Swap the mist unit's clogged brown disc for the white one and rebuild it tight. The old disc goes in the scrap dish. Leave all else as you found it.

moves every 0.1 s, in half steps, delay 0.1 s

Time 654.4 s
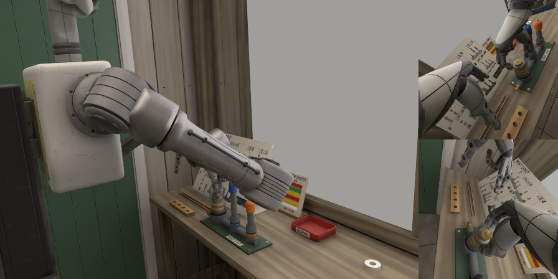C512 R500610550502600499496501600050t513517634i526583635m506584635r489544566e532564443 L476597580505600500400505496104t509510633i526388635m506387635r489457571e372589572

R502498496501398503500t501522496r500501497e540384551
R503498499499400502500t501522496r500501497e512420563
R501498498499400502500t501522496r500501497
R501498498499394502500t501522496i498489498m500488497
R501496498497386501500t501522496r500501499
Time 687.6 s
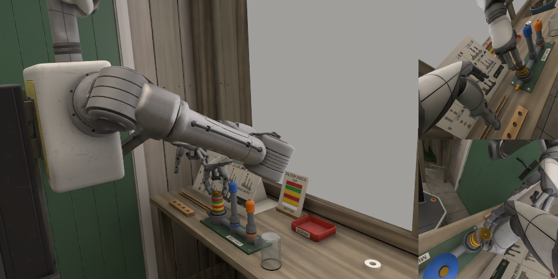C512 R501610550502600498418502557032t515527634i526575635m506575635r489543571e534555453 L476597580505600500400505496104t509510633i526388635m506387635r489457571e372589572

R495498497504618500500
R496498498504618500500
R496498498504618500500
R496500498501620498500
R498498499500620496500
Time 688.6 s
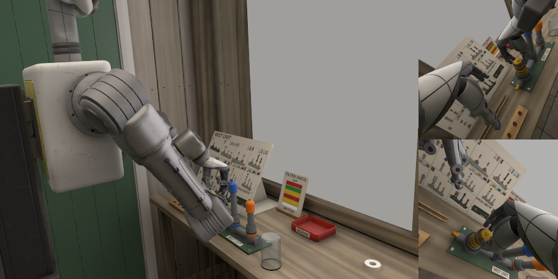C512 R500610550499600501588501548029t515528634i526574635m507573635r489543571e494591456 L476597581505600500400505496104t509510633i526388635m506387635r489457571e372589572

R502498496499494497500t500499500i499500500m500499500
R499498497499454497500t500507498i499498499m499497498r500500499e547490471
R498498499500408500500t501515496i499495498m499494497r500500497
R500498496500384500500t501517496i499493498m499493497
R502496496502380501500t501517496m500493498r500500497e612442440
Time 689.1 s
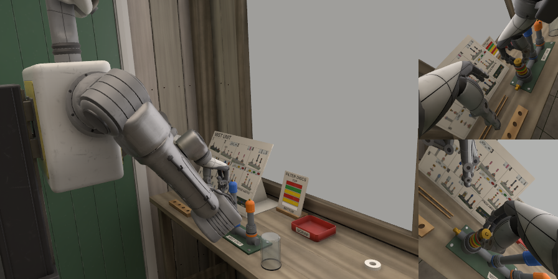C512 R500610550501600499568500573023t515530633i525570635m506570635r489543570e502589450 L476597581505600500400505496104t509510633i526388635m506387635r489457571e372589572

R501496498501380503500t501516496r500500497
R501498498501382503500t501516495i499493498r500500497
R501498498501382503500t501516495m500492497r500500497
R501496498500382504500t501517495r500501497e573390533
R503498499500382504500t501516495r500501497
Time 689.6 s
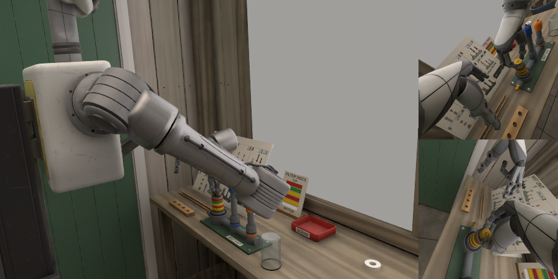C512 R500610550502600499466502594022t515531633i525569634m506569635r489543565e530568442 L476597580505600500400505496104t509510633i526388635m506387635r489457571e372589572

R503496499500382504500t500516495r500501497
R501496498500382504500t500516496m500493498r500501498
R500496500499382502500t500515496
R498496499499382502500t500515496i499492498r500502499
R498496499497380501500t500515496m500492497
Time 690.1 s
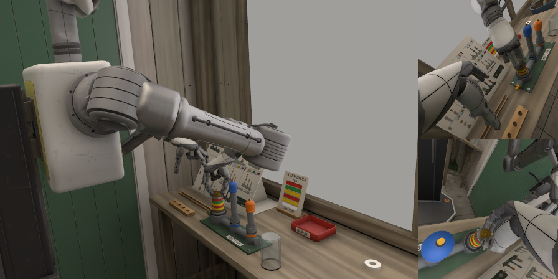C512 R501610550501600501401501514021t516532633i525570635m506570635r489545561e532548464 L476597580505600500400505496104t509510633i526388635m506387635r489457571e372589572

R496496498498380499500t500515496
R496496498498390499500t500511497i499494499m500493498e428450600
R496496498498430499500t500504499i500498499m500498499
R496496498498472499500t500500499i500501500m500501500
R497498496t500499500m500501500
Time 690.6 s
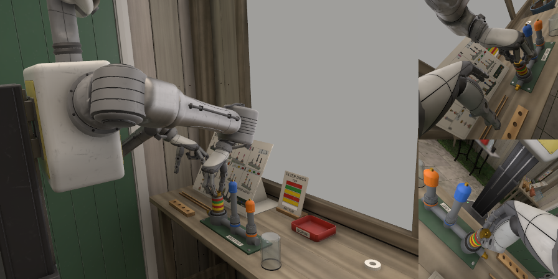C512 R501610550499600501430500428022t515531634i526570635m507570635r489547560e518538487 L476597581505600500400505496104t509510633i526388635m506387635r489457571e372589572

R497498496499508497500i500501500m500501500
R497498496499548497500i500501500m500501500e525504475
R499498497500592500500t500499500i500503500m500503500
R502498496502614501500t500499500e572524409
R501498494502618501500i500501500
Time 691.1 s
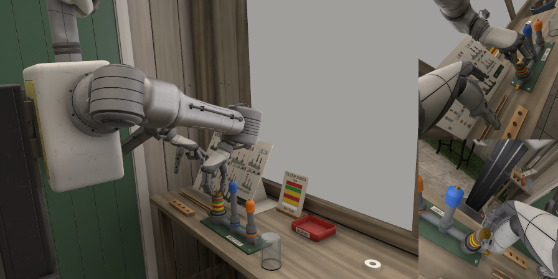C512 R500610550501600500412501453027t515529634i526572635m507572635r489547560e523539482 L476597581505600500400505496104t509510633i526388635m506387635r489457571e372589572

R501498494504620502500t500499500m500501500r500498503
R499498497504618502500t500498500i500501500m500501500r500497507e554522391
R499498497504614502500r500497507
R497498496504610502500r500499506
R496498495505608503500r500500504e501562423
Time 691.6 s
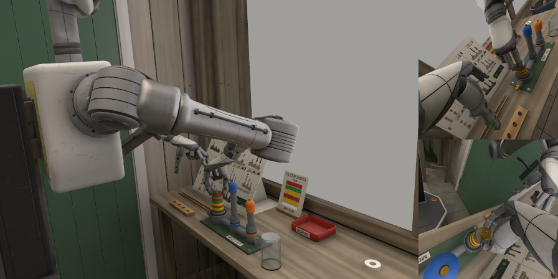C512 R501610550502600498417503556031t515527634i526574635m507575635r489544566e539545455 L476597580505600500400505496104t509510633i526388635m506387635r489457571e372589572

R495498497505608503500r500500503
R495498497504610500500
R496498498504614497500r500500501
R498498499504618497500
R498498499502620496500
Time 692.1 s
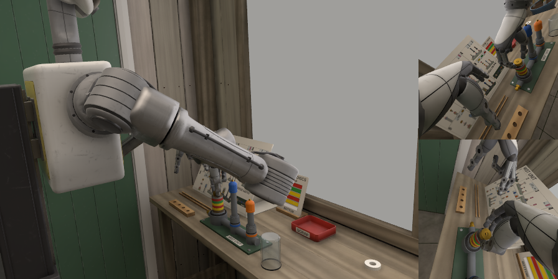C512 R500610550499600499503501600032t515527634i526575635m507575635r489543571e530567442 L476597580505600500400505496104t509510633i526388635m506387635r489457571e372589572

R498498499501620498500
R498498499499620497500t500499500i500501500
R497498496500588496500t500502501i500498501m500496500
R496498495498540495500t501504501i500496501m500495500
R500500496499510497500m500495500
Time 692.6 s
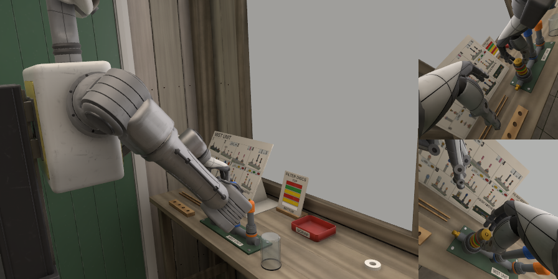C512 R500610550498600501586501550032t515526634i526575635m507574635r489544571e505585455 L476597581505600500400505496104t509510633i526388635m506387635r489457571e372589573

R502500496t501506500i500494500m500496500
R501498498499472497500t501506499i499496499m500498499e531486485
R498498499499424497500t501513496i499494498m500495498r500500497
R499498497500392500500t502519494i498492497m500492496e600452431
R500498496501382503500t502519494r500500497
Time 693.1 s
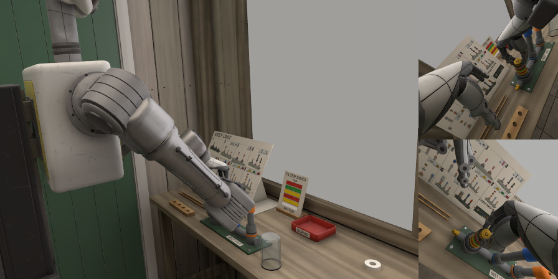C512 R500610550501600499574500567023t515530635i526569635m506570635r489544570e510583452 L476597580505600500400505496104t509510633i526388635m506387635r489457571e372589572

R501498498501380503500t502519495i499492498m500491497r500500497
R501496498501380503500t501519494r500500497
R499496497501384503500t501519494r500500497
R499498497501388503500t501519494r500501497
R502498496501392503500t501519494r500501497
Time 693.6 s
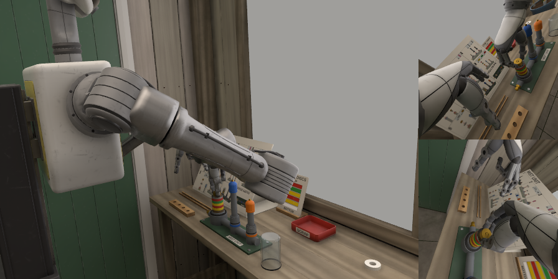C512 R500610550502600499476502597021t515531634i526568635m507569635r489544565e535560443 L476597580505600500400505496104t509510633i526388635m506387635r489457571e372589572

R504498497501396503500t501519494r500501497e515418565
R501496498499396502500t501519495
R500496500498390504500t501518495i498491497r500501498
R500496500498384504500t501518495
R498496499499382502500t501518495r500502499
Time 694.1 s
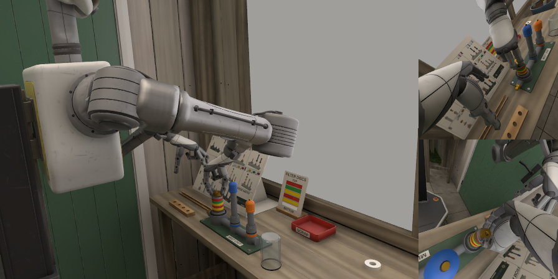C512 R501610550501600500406501533021t515532634i526569636m507570635r489545561e537541460 L476597580505600500400505496104t509510633i526388635m506387635r489457571e372589573

R498498499498380499500t501518494
R496496498498380499500t501518495e414474613
R496496498498392499500t500512496i499493498m500493497
R497496496498434499500t500504499i500498499m500498499
R497496496499476497500t500499500i500501500m500501500r500499500
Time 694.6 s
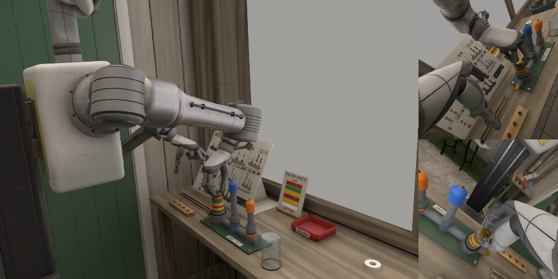C512 R501610550499600501425500434021t515532634i526569635m507570635r489547560e520537486 L476597581505600500400505496104t509510633i526388635m506387635r489457571e372589573

hold
Ri500501500m500501500
Rt500500499i500501500m500501500
Rt500498500i500504500m500504500
Rt499496500m500505500
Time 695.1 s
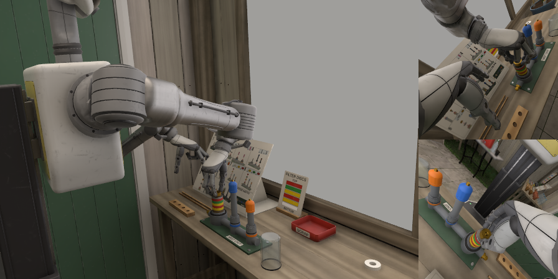C512 R500610550500600500432500426026t515529634i526571635m507572635r489546560e517536488 L476597580505600500400505496104t509510633i526388635m506387635r489457571e372589573

Rm500503500
Rt500498500r500499503
Rr500499506
R499500497500530500500r500499506
R499500497500578500500r500499506e544510451
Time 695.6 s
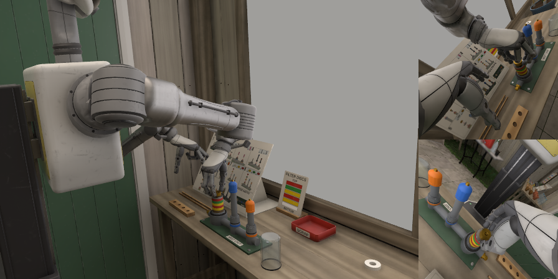C512 R500610550500600500432500426033t515526634i526575635m507576635r489545563e517536488 L476597580505600500400505496104t509510633i526388635m506387635r489457571e372589573

R503498495500608500500r500499505
R503498495502618501500r500499504
R501498494502620501500e571518393
R500496496503618504500
R499498497504614502500
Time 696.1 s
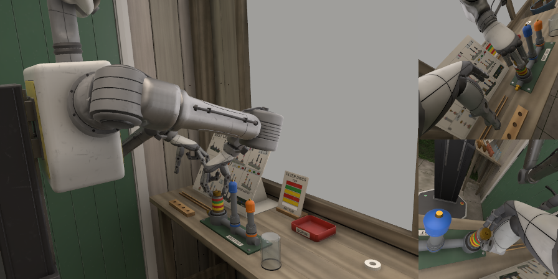C512 R501610550502600499400502508033t515526634i526575635m507575635r489544571e533540468 L476597580505600500400505496104t509510633i526388635m506387635r489457571e372589572

R497500496504606502500
R496498495504600502500
R496498495505598503500e498566433
R496498495506598501500
R497498496504606500500
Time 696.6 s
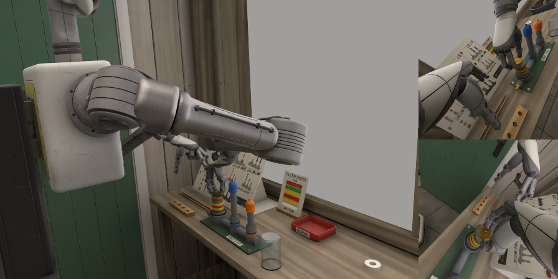C512 R501610550500600498451502587033t515526634i526575635m507575635r489544571e541546447 L476597580505600500400505496104t509510633i526388635m506387635r489457571e372589572

R496498498503614499500
R498500499501618498500
R498500499502618496500
R498500499500620496500
R498498499499616497500t500501500i500499500m500499500e397552578
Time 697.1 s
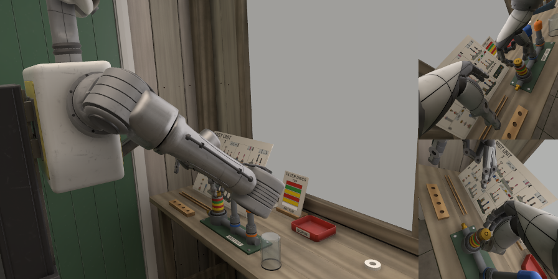C512 R501610550498600500549501587033t515526634i526575635m507575635r489544571e522574446 L476597580505600500400505496104t509510633i526388635m506387635r489457571e372589572

R497498496499580497500t501504500i500495500m500495500
R497498496
Rt501504500i500495500m500495500
R500498496499498497500t499500500i499500500m500499500
R499498497499464497500t500506499i499497499m500497499
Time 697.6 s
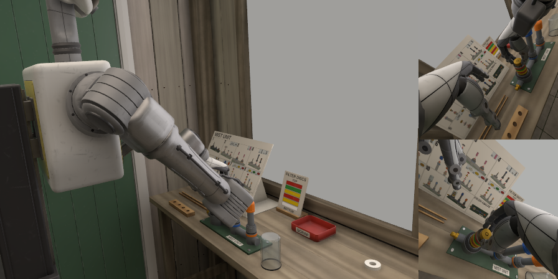C512 R500610550499600500588501547026t515529634i526570636m507571635r489544571e508582457 L476597580505600500400505496104t509510633i526388635m506387635r489457571e372589572

R499498497498420499500t501513496i499494498m500495497r500500497e575466449
R502498496500396500500t501518495i499491498m500492497
R502498496502388501500t501517495r500500497
R502496496501386503500t501517495i499492498m500492497r500500497e592418452
R502496496501388503500t501517495r500500497
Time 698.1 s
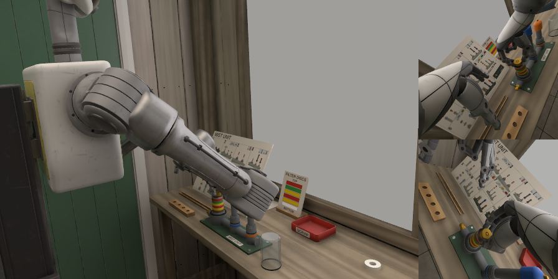C512 R500610550501600499538500592022t515531634i526568635m507569635r489544568e524573446 L476597580505600500400505496104t509510633i526388635m506387635r489457571e372589572

R501498498501388503500t501517495r500500497
R502498496500390504500t501517496r500501497
R502496496500396504500t501517495m499493498r500501497
R504498497501402503500t501517495r500501497
R503498499501402503500t501516495
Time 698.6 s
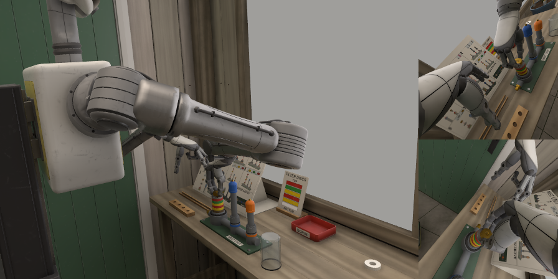C512 R500610550502600499442502581021t515531634i526568635m507569635r489544563e542543449 L476597580505600500400505496104t509510633i526388635m506387635r489457571e372589572

R503496499499394502500t500516495m500492497r500501498
R500496500499390502500t500515495
R498496499499388502500t500515496i498491497r500502499
R498496499497386501500t500515496
R498496499498386499500t500515496
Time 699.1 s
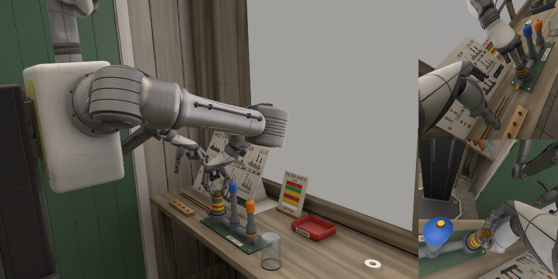C512 R501610550500600501400500498021t516532633i526569635m507570635r489546560e533537470 L476597580505600500400505496104t509510633i526388635m506387635r489457571e372589573

R496496498498408499500t500515496e428484588
R496496498496452498500t500516496
Rt500516495
Rt500516495
Rt500516495
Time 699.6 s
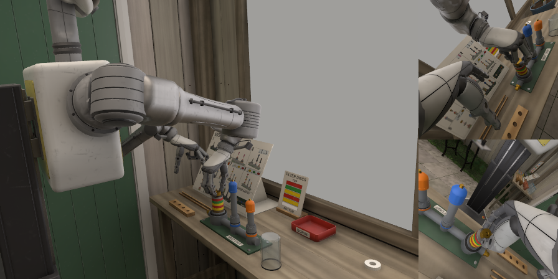C512 R500610550500600500420500440021t515531634i526569635m507569635r489547560e521535486 L476597580505600500400505496104t509510633i526388635m506387635r489457571e372589572

Rt500516495
Rt500516495
Rt500516495
R496498498t499516495
Rt499516495
Rt499516495i499492498
Rt499516495
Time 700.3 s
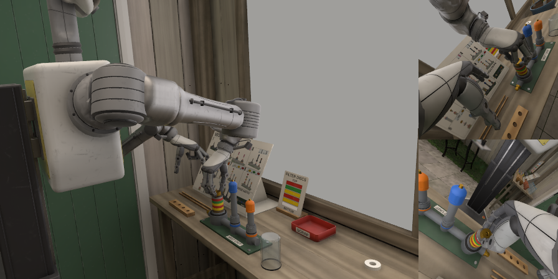C512 R500610550500600500420500440021t515531634i526569635m507569635r489547560e520535486 L476597580505600500400505496104t509510633i526388635m506387635r489457571e372589572

Rt499516495
R497496496t499516495
R497492496t499516495
R496490498t499516495
Rt499516495
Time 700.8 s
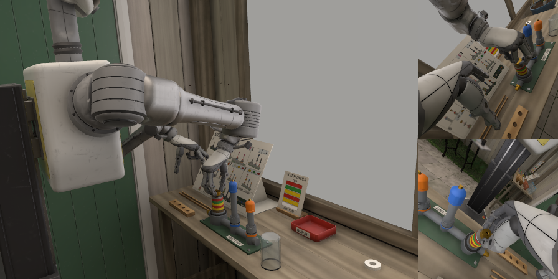C512 R500609550500600500420500440021t515531634i526568635m507569635r489547560e521535486 L476597580505600500400505496104t509510633i526388635m506387635r489457571e372589572

R497494496t499516495
Rt499516495
Rt499516495
Rt499516495
R499494497t499516495 L500498496t500498501i500502501m500501500
R499482497t499516495 L507500488t500495501
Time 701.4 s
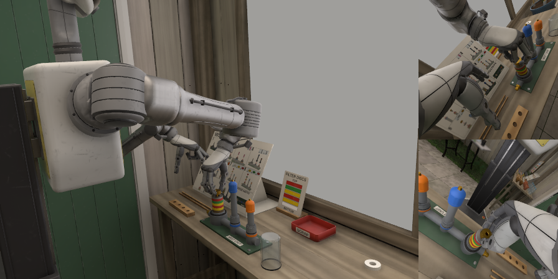C512 R500609550500600500420500440021t515531634i526568635m507569635r489547560e521534486 L476597580505600500400505496104t509510633i526388635m506387635r489457571e372589572

R499468497t498516495 L514502478t500489503i500505502m500505501r500499499
R502462496t498516495 L520502472t500499500i500501500m500502500r500499500
R510464494500504500500t498516495 L522502471t500500499i500501500m500505500
R530476491500516500500t498516495 L522504471i500502499r500500501
R550492488500530500500t498516495 L521504470t500499500i500503500m500504500
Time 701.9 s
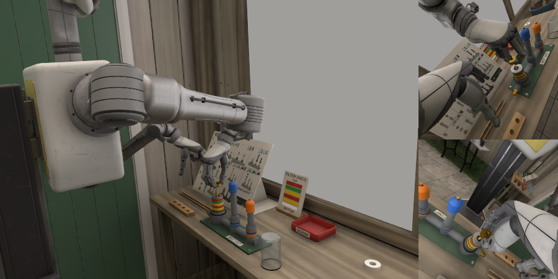C512 R502601550500600500419500442021t515531634i526568635m507569635r489547560e523531485 L481598575505600500400505496098t509506634i526392636m506392635r489456571e376591571

R569516482502544501500t498516495e533508463 L522502468t501495500i500503500m500505500
R579538479502552501500t498516495 L521502470t500498500i500504500
R580554475500556500500t498516495 L521504470t500497500m500505500
R576564473500556500500t498516495 L522504471t501496500i500504500m500505500
R571570470502554501500t498516495 L521504470t501493500i500503500m500505500
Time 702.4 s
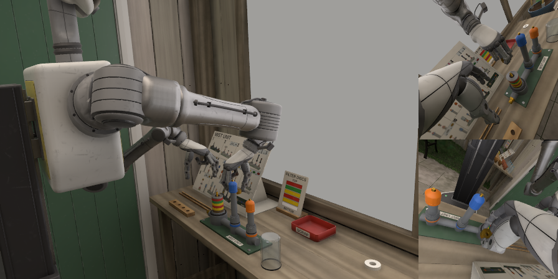C512 R521610545500600499402500482021t515531634i526568635m507569635r489547560e532534474 L487600568505600500400505496086t510501634i526398636m506399635r489456571e383593568

R567572468503554499500t498516495e518538453 L521504470t501492500i500504500m500505500
R566570465501552498500t498516495 L521504470t501493500m500505500
R563566463501550498500t498516495 L521502470t500498500i500504500m500505500
R549558467501542498500t498516495 L521502470t500498500m500505500
R534548475503528499500t498516495 L520504472t500498500i500504500m500505500
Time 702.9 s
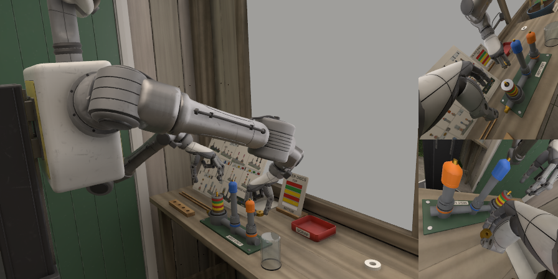C512 R539629537500600499404500529021t515531634i526568635m507569635r489547560e536544460 L493601560505600500400505496071t511492634i525404636m506407635r489456571e389596565

R517540486503514499500t497516495 L520504472t501495500i500506500m500505500
R503534495t497516495 L520504472t501497500i500509500m501505500
R498524499t497516495 L519508474i500503500
R496514498t497516495 L516512475t500498500i500504500m500503500
R496506498t497516495 L515514476t501497500i500503500
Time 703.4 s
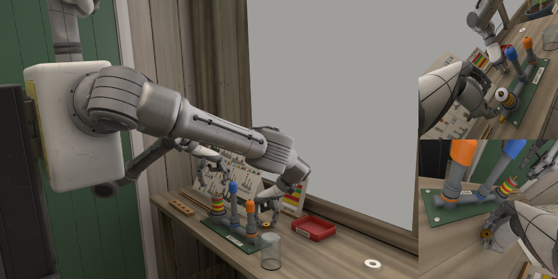C512 R542639535499600500408499538021t515531634i526568635m507569635r489547560e534551458 L498603553505600500400505496060t512489634i525412636m507414636r489456571e395598561

Rt497516495 L512514477
Rt497516496m500493498 L509510484t501496500
Rt497516496 Lt500492499i500505499m500504499r500500499
Rt497516495 Lt501485498i500508499m500508498r500500497
Rt497516495m500492497 Lt500499500i500499500m500499500r500501500
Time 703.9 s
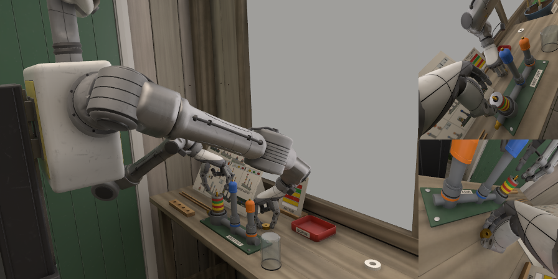C512 R542639535500600500408500538021t515531634i526568635m507570635r489547560e534551458 L501606550505600500400505496048t513481634i525417635m507417635r489456571e397599558

Rt497513496i499493498m500494498 L496500498t499504500i500496500r500500501
R499500497500502500500t499505499i500498499m500498499 L496514498r500500502
Rt500499500i500501500m500501500 L498528499t500503500i500499500m500499500
L498538499
R497498496t500499500i500501500m500501500 L498544499i500501500m500501500
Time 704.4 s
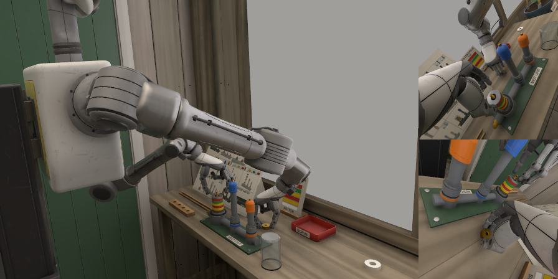C512 R542639535500600500408500539023t515530634i526570635m507571635r489547560e534551458 L500610550505600500400505496051t513483634i525415635m507415635r489456571e395600557

R497486496t500499500i500501500m500501500 L498546499
R499472497t500499500i500501500m500501500 L498544499
R499464497t499495500i500505500m500505500r500499501e514478494 L497536496
R499466493t500498500i499503500m500502500r500498505 L497528496
R502468492t499496500i499505500m500504500r500497507 L498518499
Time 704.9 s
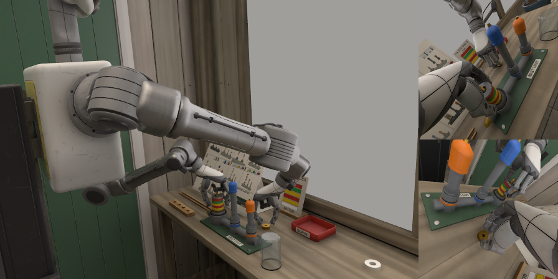C512 R542634535500600500408500539030t515527634i526573635m507574635r489546561e536549456 L500622550505600500400505496050t513483634i525416635m507416635r489456571e390601554

R503472490t500498500i500502500m500501500r500497507 L498514499
R503474490t499495500i500505500m500505500r500499506 L498508499
R503476490t499493500i500507500m500507500r500500504
R501482494i500507500m500507500
R499492497
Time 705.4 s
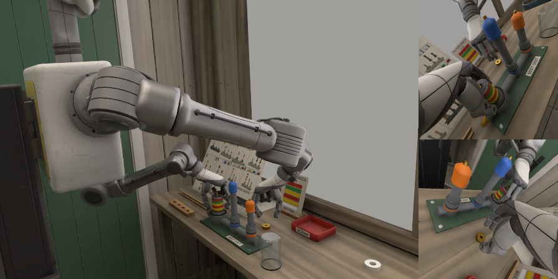C512 R544627533500600500408500539044t514521634i526581635m507581635r489544570e540545451 L500624550505600500400505496050t513483634i525416635m507416635r489456571e389602553

Rr500500501
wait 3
L499498497
hold
L501498498
hold
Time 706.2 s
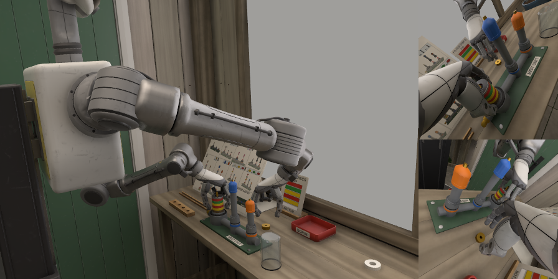C512 R544627533500600500408500539049t513518634i526584635m507584635r489544571e540544451 L500624550505600500400505496050t513483634i525416635m507416635r489456571e389602553

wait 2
Lt500497500i500503500m500503500
Lt501494500i500506500m500507500
Lt501491500i500509500m500509500
Lt501491500i500504500m500505500
Lt500501500i500504500m500505500
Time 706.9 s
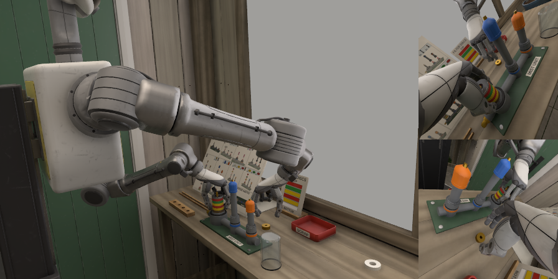C512 R544627533500600500408500539049t513518634i526584635m507584635r489544571e540544451 L500624550505600500400505496037t514477634i525423635m507424635r489456571e389602553

L499500497t500499500i500501500m500501500
Lt500492498i500504499m500504498r500500498
Lt501484497i499506499m500506498r500500497
Lt501482496i499507498m500507497r500500497
Lt501482497i499508499m500508498r500500497
Lt501483496r500500497
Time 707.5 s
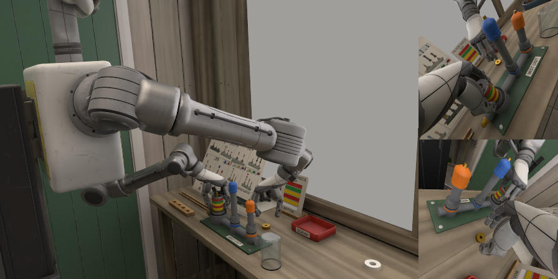C512 R544627533500600500408500539049t513518634i526584635m507584635r489544571e540544451 L500625550505600500400505496035t514476634i525425635m507425635r489456569e389602553

Lt501483496r500500497
Lt501483496i499508498r500500497
L499494497t501483496r500499497
L499488497t501483496r500499497
L499480497t501483496r500499497
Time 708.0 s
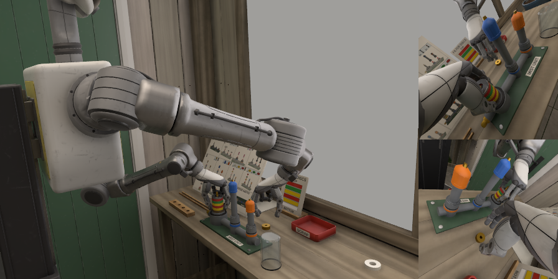C512 R544627533500600500408500539049t513518634i526584635m507584635r489544571e540544451 L500624550505600500400505496034t514475634i526425635m507425635r489456564e389602553

L499472497t501483496
L499466497t501483496r500499498
L499462497t501483496
L499458497t501483496r500498499
L499456497t501483496
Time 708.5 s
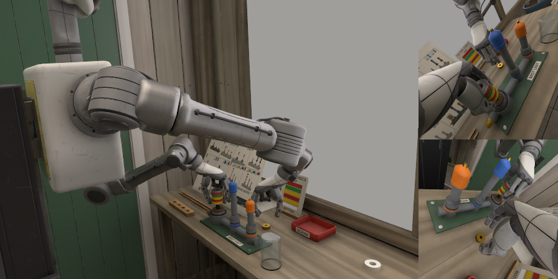C512 R544627533500600500408500539049t513518634i526584635m507584635r489544571e540544451 L500617550505600500400505496034t514475634i526425635m507425635r489454561e392601555

R495494502500506500500 L499456497t501483496
R484482509500518500500 L498456499t501483496
R473470522501532498500 L497460501t501483496
R461456531501546498500e521472470 L496462503t501483496
R452448538502554501500e521462473 L493470510t501483496
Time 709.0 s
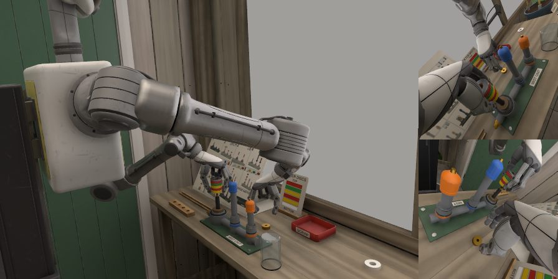C512 R541624536500600500414500550049t513518634i526584635m507584635r489544571e542543448 L500607550505600500400505496034t514475634i526425635m507425635r489453560e396599558

R449440545504560502500 L485482519t501483496
R446438546504560502500 L478492532t501483496
R444438545504560502500 L471498541t501483496e474494515
R441442541502560501500 L467498548t501483496
R439448538504560500500e493526501 L467498548t501483496
